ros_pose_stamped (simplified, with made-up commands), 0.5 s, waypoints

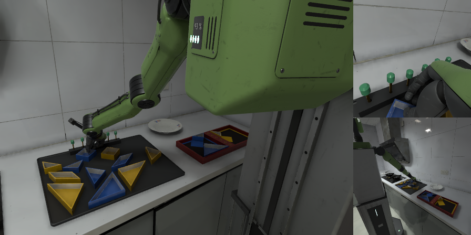R 313 -689 32, 34 -19 -92, -54 -84 -2, 12, tips 15 33 124, 23 61 126, 6 60 126, -10 40 66. Base. Camera 257 263 550, -33 -87 -36, -94 33 6
pose: {position: {x: 0.3135, y: -0.6894, z: 0.0325}, orientation: {x: 0.940, y: -0.277, z: 0.196, w: 0.045}}
gripper: {position: 0.0121}
thumb: {thumb_x: 0.0148, thumb_y: 0.0333, thumb_z: 0.1238}
index: {index_x: 0.0232, index_y: 0.0605, index_z: 0.1258}
middle: {middle_x: 0.0062, middle_y: 0.0604, middle_z: 0.1256}
ring: {ring_x: -0.0099, ring_y: 0.0403, ring_z: 0.0659}
base: {forward: 0.0000, left: 0.0000, turn_left: 0.000}

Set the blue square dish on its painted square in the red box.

pose: {position: {x: 0.3136, y: -0.6901, z: 0.0250}, orientation: {x: 0.940, y: -0.278, z: 0.196, w: 0.039}}
gripper: {position: 0.0119}
thumb: {thumb_x: 0.0140, thumb_y: 0.0339, thumb_z: 0.1239}
ring: {ring_x: -0.0099, ring_y: 0.0405, ring_z: 0.0656}
base: {forward: 0.0002, left: 0.0000, turn_left: -0.001}
